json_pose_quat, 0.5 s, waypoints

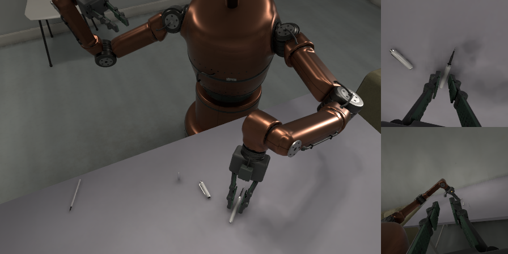R 504 -295 1071, 44 90 -7, 89 -44 -12, 30. L 840 234 776, 38 -2 -93, 7 100 0, 22. Camera 1237 242 1585, -60 -23 -77, -36 93 -1
{"right": {"position": [0.504, -0.295, 1.071], "rotation": [0.396, -0.644, -0.348, -0.555], "gripper": 0.030}, "left": {"position": [0.840, 0.234, 0.776], "rotation": [0.192, 0.034, 0.981, -0.005], "gripper": 0.022}}

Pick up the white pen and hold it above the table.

{"right": {"rotation": [0.396, -0.643, -0.348, -0.555]}, "left": {"position": [0.841, 0.235, 0.774], "gripper": 0.000}}
